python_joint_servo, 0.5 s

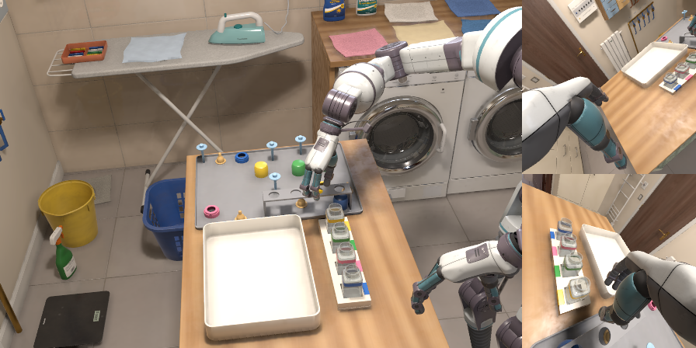R joints 24 65 -21 125 56 -63 13, 556 -314 148, 3 -3 -100, 88 47 1, 50, tips 21 23 153, 33 93 155, 9 93 155. L joints 59 72 -33 118 81 -73 9, 599 354 352, 1 0 -100, -87 50 0, 119, tips 21 14 152, 30 -130 154, 6 -130 154. Torso joints 551. Base. Camera 1194 942 1268, -27 -75 -60, -92 38 -6
right.servo_j([0.427, 1.131, -0.360, 2.176, 0.980, -1.096, 0.229])
right.gripper.move(0.050)
right.move_thumb(0.021, 0.023, 0.153)
right.move_index(0.033, 0.093, 0.155)
right.move_middle(0.009, 0.093, 0.155)
left.servo_j([1.034, 1.265, -0.584, 2.054, 1.414, -1.270, 0.152])
left.gripper.move(0.119)
left.move_thumb(0.021, 0.014, 0.152)
left.move_index(0.030, -0.130, 0.154)
left.move_middle(0.006, -0.130, 0.154)
torso.move(0.551)
base.move(0.000, 0.000, 0.000)

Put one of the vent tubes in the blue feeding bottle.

right.servo_j([0.376, 1.227, -0.290, 1.959, 1.177, -0.968, 0.050])
right.move_thumb(0.021, 0.022, 0.153)
right.move_middle(0.009, 0.093, 0.154)
left.servo_j([1.036, 1.264, -0.585, 2.055, 1.413, -1.272, 0.153])
